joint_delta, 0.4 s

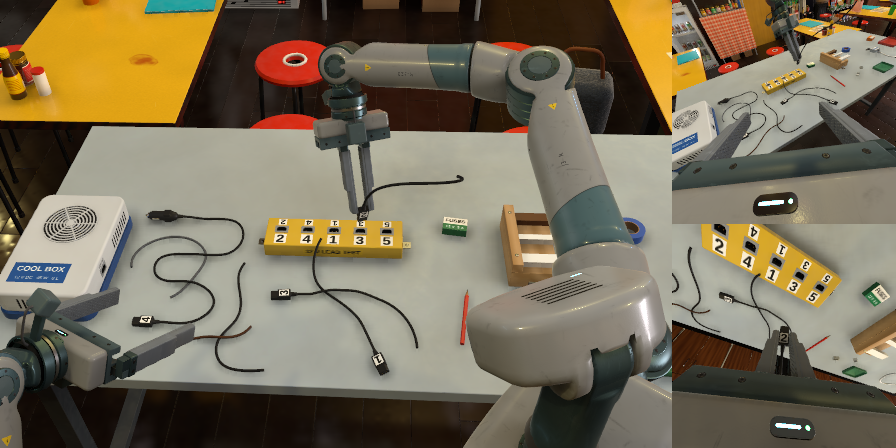R joints 116 48 -122 75 -48 98 56, 588 -385 963, -36 26 -89, -58 -81 -1, 19. L joints 59 31 -23 107 -83 85 -18, 608 77 1073, 12 -87 -48, -99 -15 2, 128. Torso joints 594. Camera -11 384 1836, 47 -55 -69, -77 -63 -3

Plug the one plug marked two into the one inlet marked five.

R415519502336583561474482 L500500500500500500500500
